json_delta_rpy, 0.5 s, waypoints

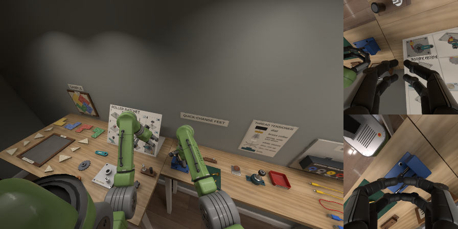R 525 99 46, 0 0 -100, 70 71 0, 7, tips 18 -12 130, 18 12 130, -18 6 130, -18 -5 130. L 529 296 157, 38 -22 -90, 29 95 -10, 10, tips 18 13 147, 18 -13 147, -18 -13 146, -18 13 147. Base. Camera 117 30 708, 77 26 -59, 32 -95 0

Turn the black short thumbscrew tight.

{"right": {"position": {"x": -7.3, "y": -4.6, "z": -0.8}, "rotation": {"roll": -0.1, "pitch": 0.1, "yaw": -27.5}, "grip": 0.00, "thumb": {"thumb_x": 0.2, "thumb_y": 9.4, "thumb_z": -5.9}, "index": {"index_x": 0.0, "index_y": -16.0, "index_z": -9.9}, "middle": {"middle_x": 0.0, "middle_y": -17.0, "middle_z": -11.0}, "ring": {"ring_x": 0.0, "ring_y": 17.0, "ring_z": -11.0}}, "left": {"position": {"x": -0.1, "y": -0.2, "z": 0.1}, "rotation": {"roll": 0.1, "pitch": -0.1, "yaw": 0.0}, "thumb": {"thumb_x": 0.0, "thumb_y": 0.2, "thumb_z": 0.1}, "index": {"index_x": 0.0, "index_y": -0.1, "index_z": -0.1}, "middle": {"middle_x": 0.0, "middle_y": -0.3, "middle_z": 0.1}, "ring": {"ring_x": 0.0, "ring_y": -0.5, "ring_z": -0.8}}}
